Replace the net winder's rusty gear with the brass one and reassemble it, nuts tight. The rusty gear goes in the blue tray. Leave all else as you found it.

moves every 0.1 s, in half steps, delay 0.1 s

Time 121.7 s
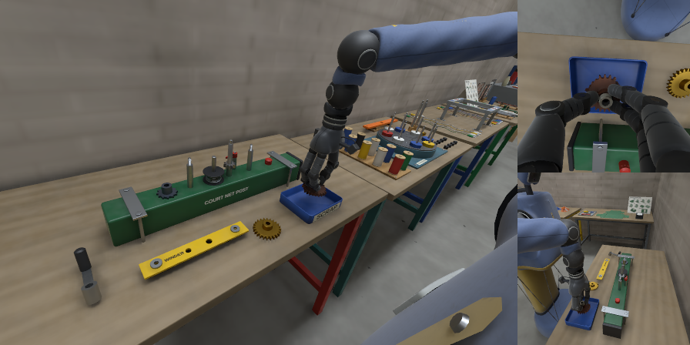C530 R557597407500600500421501438015t500480676i515516677m485519678e661483409

R500528496
R498540495
R498542495
R499534493
R500528494t500514494i500491496m500488495e498512504
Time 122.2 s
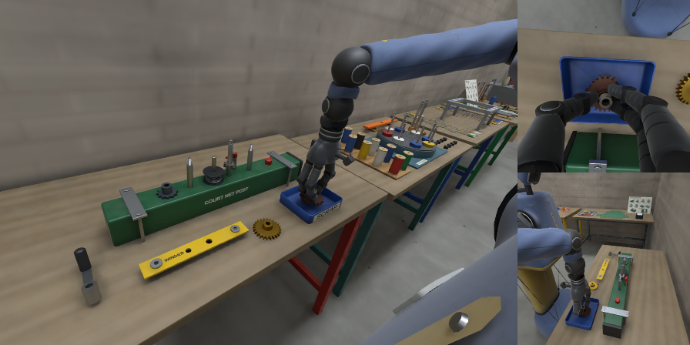C530 R557606406501600500422501438015t500480676i515516677m485519678e659487411

R500516496t500505498i500497499m500495498e499510502
R499504497t500499500i500501500m500501500e504508500
Rt500498500i500502500m500502500
R499500497t500497500i500503500m500503500
Rt500497500i500504500m500504500
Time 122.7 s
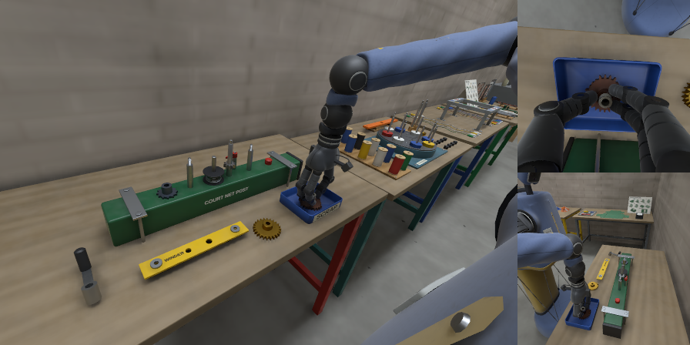C530 R557609406500600500422500438020t500477676i515518678m485521678e658488412

Rt500495500i500508500m500506500
Rt500494501i500509501
R501496498t500494501i500509501m500505501
R501482498t500495501i500507501m500504501
R500464496t500499500m500501500
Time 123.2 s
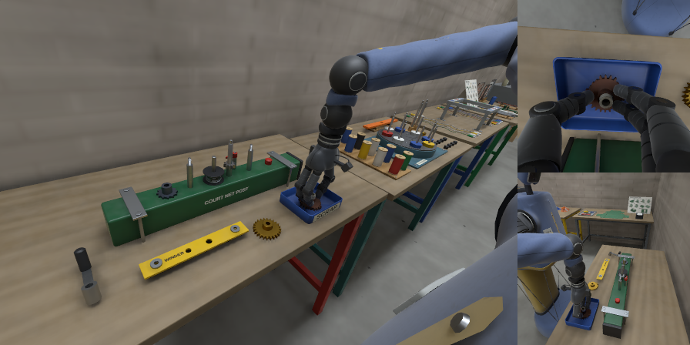C530 R557609406500600500422500438034t500471677i515527678m485527678e658488412

R498446495500498500500t500502500i500499500m500499500
R494436493500492500500i500497500m500498500e508476486
R475438477501482498500
R451448456501470498500i500498500
R432470441498464499500e425452518
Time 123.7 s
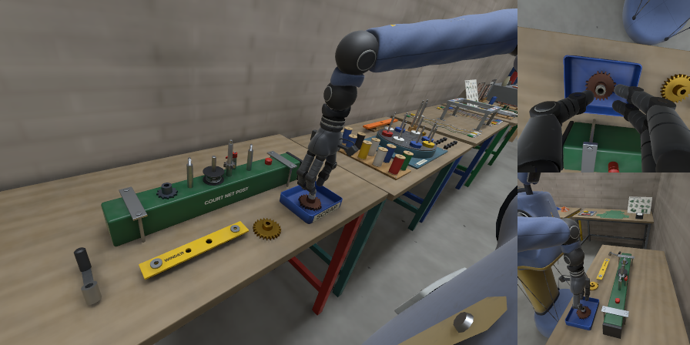C530 R554596403500600501428501431032t500472677i515527678m485526678e658482410

R426490434498464499500e413456522
R423498431500464500500e401462524
R424500429500464500500e401466524
R425500431497464501500e399470518
R428504433497464501500e402478515
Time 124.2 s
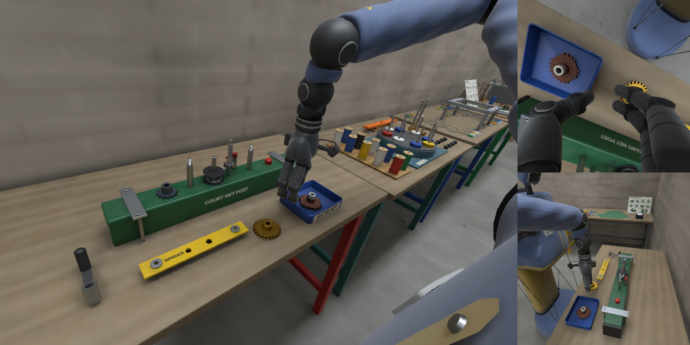C530 R534594386501600501454501411032t500472677i515526678m485526678e632468416

R438512441499464502500e410490514
R448520452499464502500e425502514
R466528468497466501500
R481530483497470501500
R494518493499482502500
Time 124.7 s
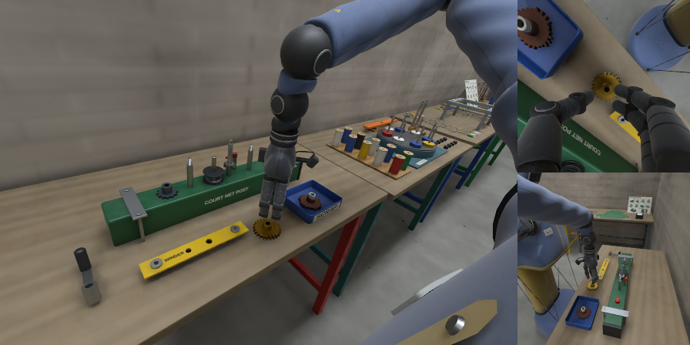C530 R521599375501600500484500401032t500472677i515526678m485526678e607464419

hold
hold
hold
R498512495
R496528494
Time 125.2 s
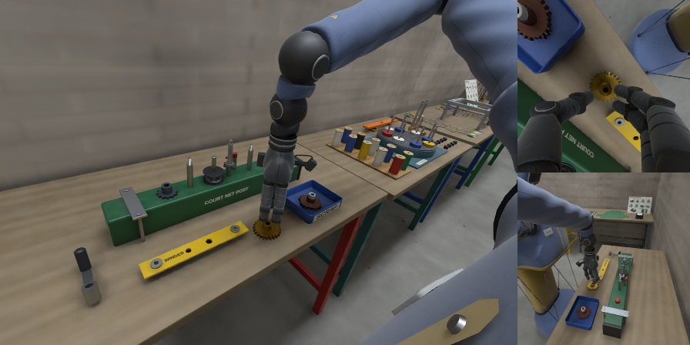C530 R521601374500600500489500401032t500472677i515526678m485526678e605466420

R498538495
R499536497t500504500i500496500m500496500e489522511
R502530496t500505500i500495500m500495500e492520510
R501522498t500505500i500495500m500495500
R499510497t500505500i500495500m500495500
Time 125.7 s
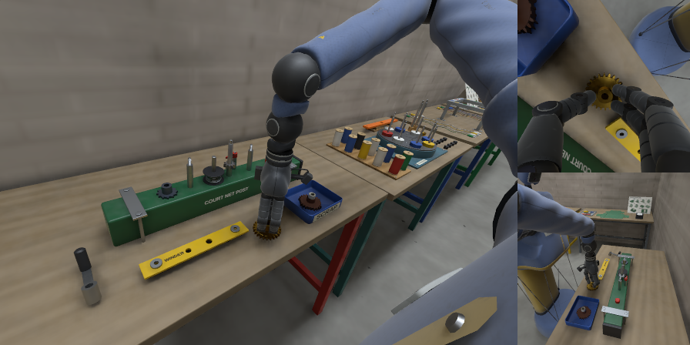C530 R520610374501600500489500401024t500476677i515523678m485523678e601471423

R499502497t500505500i500495500m500495500
Rt500501500i500499500m500495500
Rm500499500
Rt500508497i500494498m500495498
Rt500515494i500488496m500490496
R499500497t500521491i500485494m500486494
R500484496t500519492m500487495
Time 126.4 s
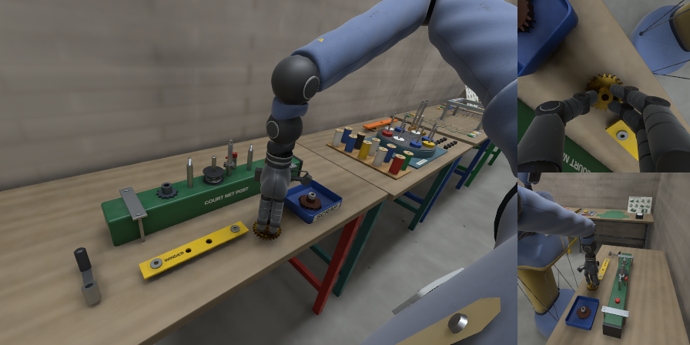C530 R520611374500600500489500401016t500480676i515519678m485517677e600472423

R500462496500498500500
R500434496500496500500i500485495
R499414497500494500500e539450473
R493398501500486500500e541442465
R484390506501476498500e536440465
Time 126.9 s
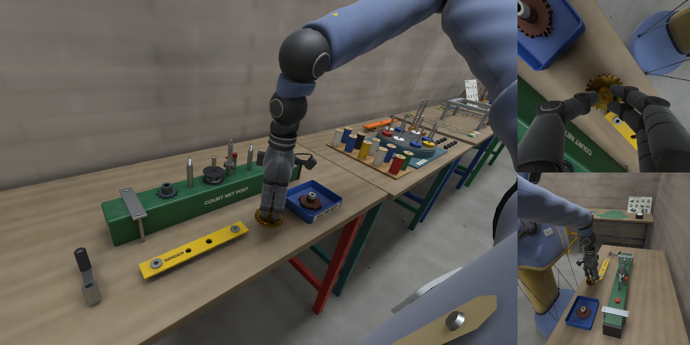C530 R520597374500600500493500400015t500481676i515519678m485517677e605466420

R470394515501472498500e520446467
R452402526500472500500e503452471
R433414537500472500500e483460478
R423424544500472500500e465466481
R420436547501472498500e452470484
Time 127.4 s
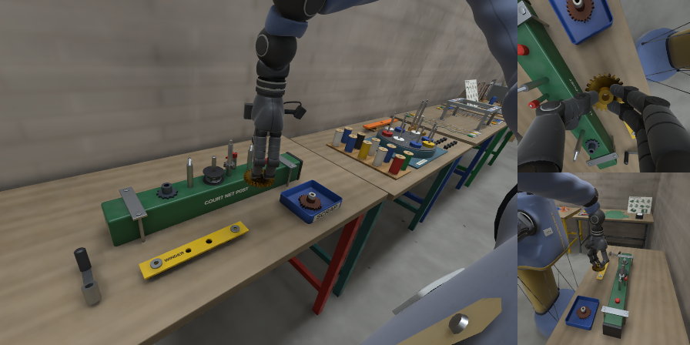C530 R508572381500600500518500402015t500481676i515519678m485517677e608451411

R417440548502474501500e448472485
R414440549502474501500e446472484
R417444548502472501500e442474482
R422464545502472501500e440486488
R432492539502474501500e442498498
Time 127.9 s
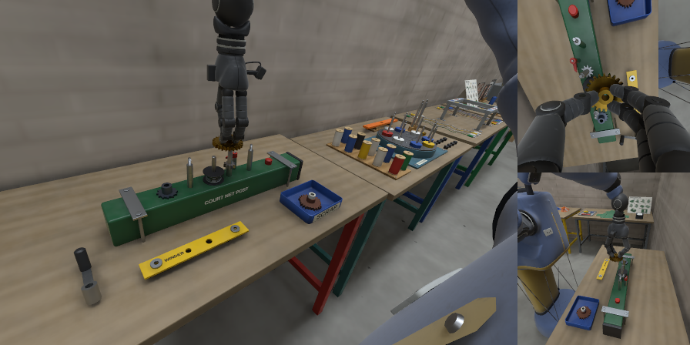C530 R487558394501600500542500409015t500481676i515519678m485517677e593443407

R459528524502478501500e459516511
R486554507502484501500e477528519
R501556498e490532520
R502538496e496524516
R500518496e498514510
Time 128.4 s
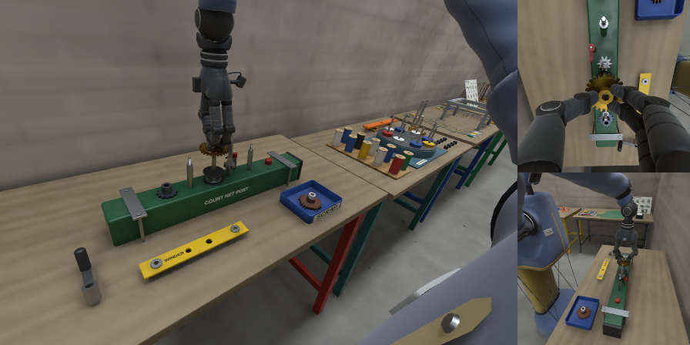C530 R479568399501600500555500416015t500481676i515519678m485517677e583446408

R500504496
hold
hold
R501498498
R501500498499502497500
R499504497
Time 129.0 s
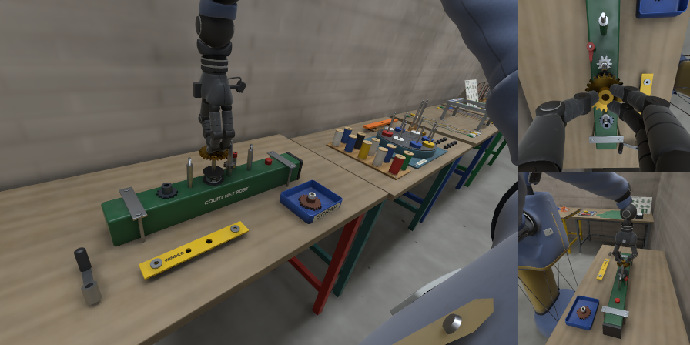C530 R479570399501600501554500416015t500481676i515519678m485517677e582447409

R499508497
R499510497
R502510496
Rt500517493i500484494
hold
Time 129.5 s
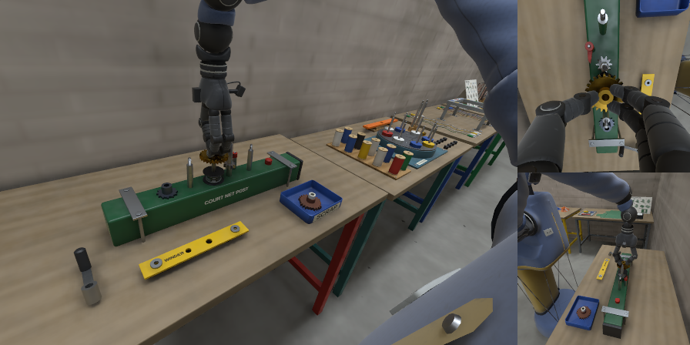C530 R479573399502600500554499416015t500481676i515519678m485517677e581449410

hold
R499508497
R499522497
R501532498
R501530498
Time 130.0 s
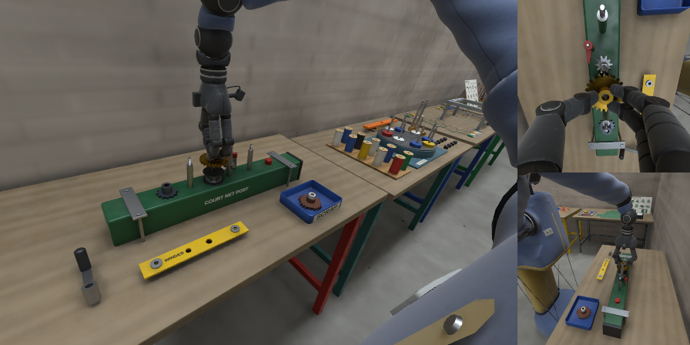C530 R479576399502600500554499416015t500481676i515519678m485517677e580451411

R502526496e494516510
R501518498e495510507
R501506498
hold
hold
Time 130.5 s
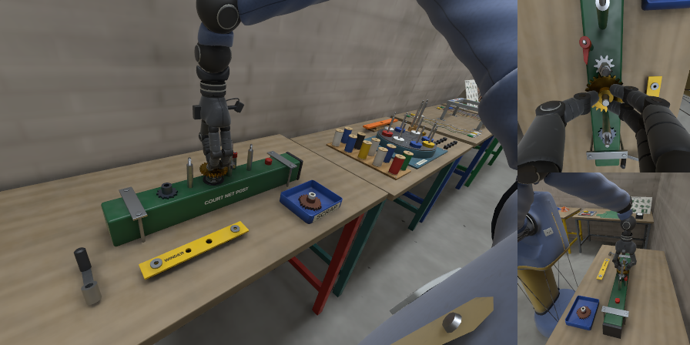C530 R479583399502600500554499416015t500481676i515519678m485517677e578454413

R501498498t500513495i500488495m500491497
Rt500504499i500496499m500497499
R501492498t500499500i500501500m500501500
R501478498t500498500i500502500m500502500
R499458497t500497500i500503500m500503500
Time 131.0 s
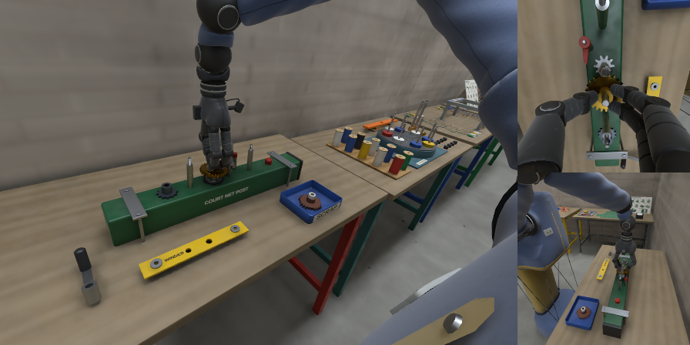C530 R480583399502600500554499416019t500479676i515521678m485518678e578454413

R500436496t500497500i500503500m500502500
R502424496500502500500i500503500m500504500e518464477
R508410497500510500500t500498500m500504500e526458474
R519406497500520500500e538462477
R553438503500532500500t500499500e566484493
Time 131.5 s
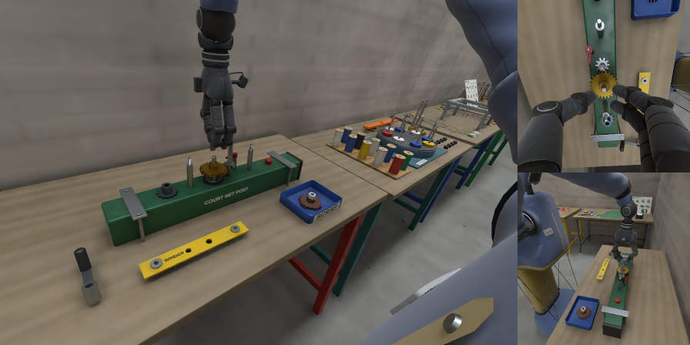C530 R481564399501600500550499413026t500475676i515524678m485523678e583446408

R588480507500540500500t500499500e590510507
R609510509500544500500e604528515
R609520509500544500500e603534513
R605522507501544498500e599536511
R604522507501546498500e601540508
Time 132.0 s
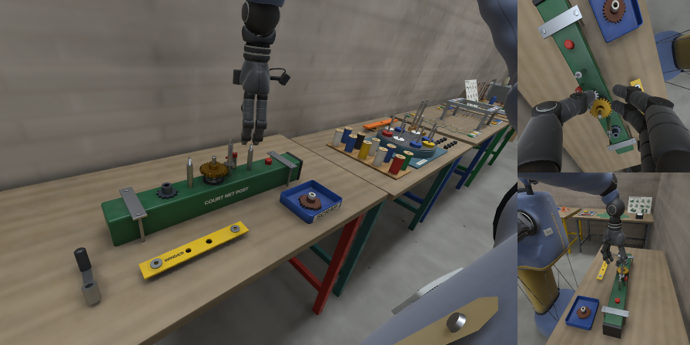C530 R505562402500600500515500401028t500474676i515524678m485524678e607447409

R604522507501546498500e605542503
R606524506501544498500e607546499
R607522508501544498500e608550496
R607522508500546500500e611554488
R604528507500546500500
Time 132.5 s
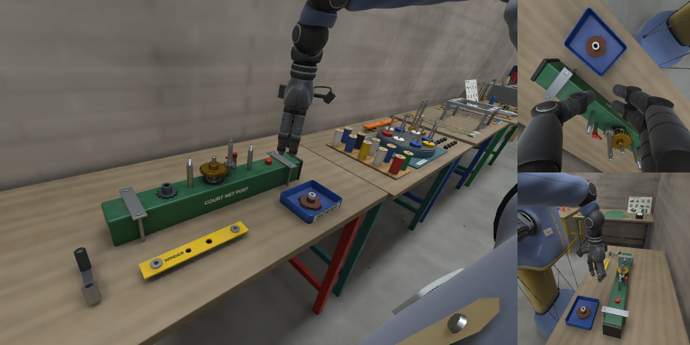C530 R533569404500600500473500404028t500474676i515524678m485524678e636458409

R597538506501544498500
R582556506499544497500
R565574506501544498500e559570499
R540580504501544498500e537556505
R520574500501544498500e515544511
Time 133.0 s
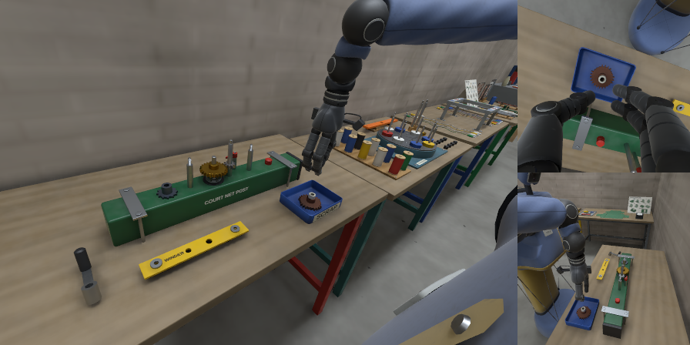C530 R555584406500600500437500422028t500474676i515524678m485524678e659476406

R506560496501534498500e505532513
R502546496502522501500e501528509
R499522497502510501500
R501506498
hold
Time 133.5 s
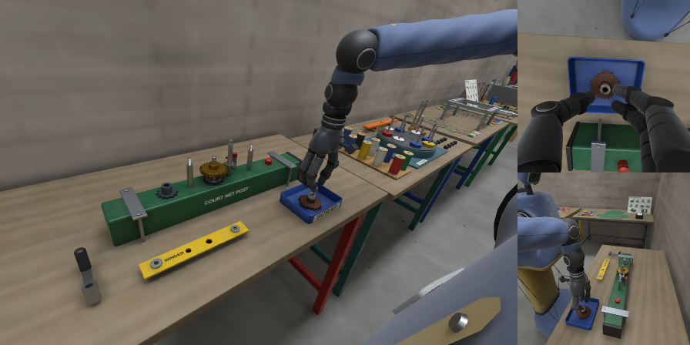C530 R557596406501600500421501438028t500474676i515524678m485524678e660482409

hold
R499518497
R499540497t500504500i500496500m500497500
R499546497t500505500i500495500m500496500
R499536497i500495500
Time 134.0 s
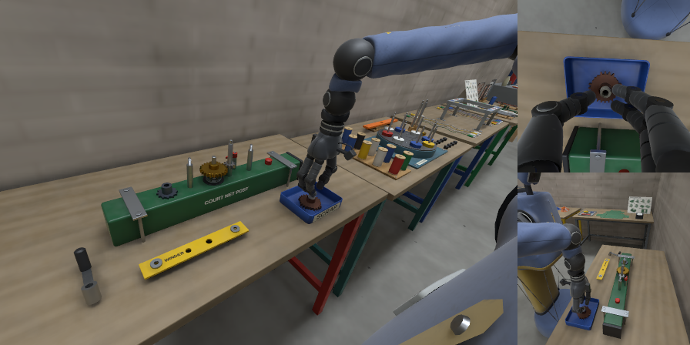C530 R557602406501600500421501438025t500476676i515523678m485523678e659484410

R500518496t500505500i500495500m500496500
R500504496t500505500i500495500m500496500
Ri500495500m500496500
Rt500505500i500495500m500496500
Rt500499500i500500499m500499500
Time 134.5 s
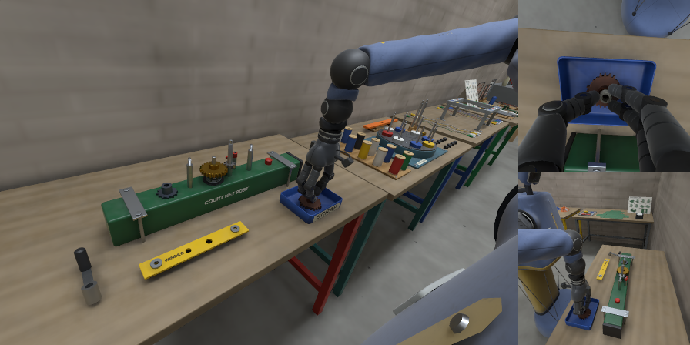C530 R557606406501600500421501438013t500482677i515516678m485518678e658487412

Rt500503498i500497498m500498499
Rt500507497i500495498m500496498
Rt500509497i500494498m500495498
Rt500506498i500495499m500497499
Rm500497499
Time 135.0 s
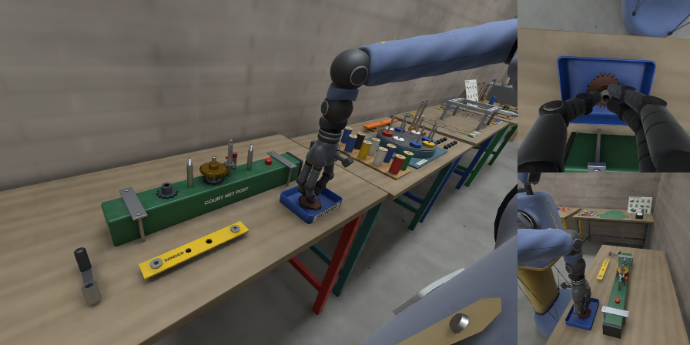C530 R557606406501600500421501438009t500484676i515515678m485516677e658487412

R501494498e506498496
R501480498m500496499
R499460497
R497440497500496500500
R494422498500490500500e511474483
